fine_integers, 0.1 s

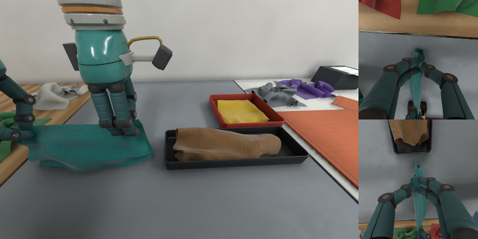R 373 93 93, -3 0 -100, -100 -6 3, 0, tips 0 -11 145, 12 7 147, -12 4 146. L 361 285 93, -3 -1 -100, 100 6 -3, 0, tips 0 10 145, 12 -5 147, -12 -4 146. Base. Head 0 38. Camera 194 0 248, 79 0 -62, 0 -100 0
37251,9285,9308,22678,-21446,-346,0,0,-1102,14500,1151,660,14686,-1152,364,14615,36088,28459,9258,-21373,-22803,458,0,0,1019,14526,1151,-483,14683,-1151,-423,14624,0,0,0,13,6633

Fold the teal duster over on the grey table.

38388,9168,8401,22551,-21335,-607,0,0,310,13845,1152,-538,14146,-1151,-683,14138,37265,28667,8346,-21249,-22646,622,34,0,-532,13769,1152,761,14109,-1152,695,14047,-11,9,2,7,6633
